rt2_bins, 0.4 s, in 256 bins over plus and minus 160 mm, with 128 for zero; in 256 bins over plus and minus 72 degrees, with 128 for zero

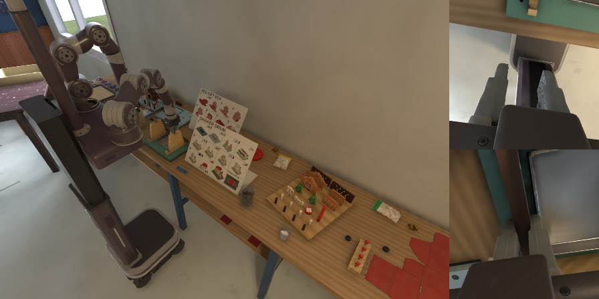R 458 49 67, 1 -1 -100, -100 -1 -1, 15. L 266 149 214, -1 0 -100, 0 -100 0, 36. Base. Camera -254 -1021 993, 57 50 -65, 66 -75 0

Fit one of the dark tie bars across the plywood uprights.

0 128 128 121 128 128 128 255 128 128 128 128 128 128 159 128 128 128
